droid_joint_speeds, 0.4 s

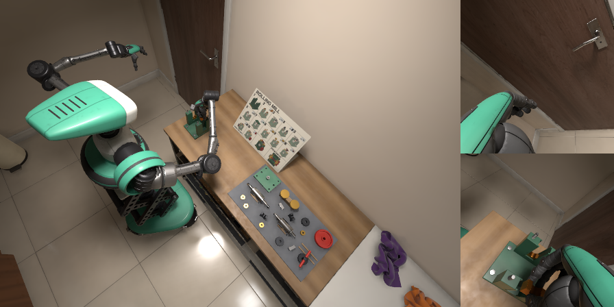R joints 69 20 -52 89 78 -96 -30, 470 -8 169, -2 -22 -97, 2 97 -22, 11, tips 15 32 125, 24 57 125, 6 58 125, -12 47 86, -23 43 76. L joints 77 116 -62 131 66 -63 55, 384 486 257, 18 11 -98, -85 -48 -21, 96, tips 15 12 123, 21 -106 124, 4 -106 125, -13 -107 122, -28 -104 102. Torso joints 307. Base. Camera 42 -647 1187, 35 31 -88, 76 -64 7

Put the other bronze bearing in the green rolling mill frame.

[-0.04, -0.02, -0.03, -0.02, -0.04, 0.05, -0.01, 1.00, 0.000, 0.000, 0.000, 0.000, 0.000, 0.000, 0.000, 0.000, 0.000, 0.000, 0.000, 0.000, 0.000, 0.000, 0.000, 0.00, 0.00, -0.01, -0.01, 0.00, 0.01, -0.01, 0.00, 0.000, 0.000, 0.000, 0.000, 0.000, 0.000, 0.000, 0.000, 0.000, 0.000, 0.000, 0.000, 0.000, 0.000, 0.000, 0.000, 0.000, 0.000, 0.000]
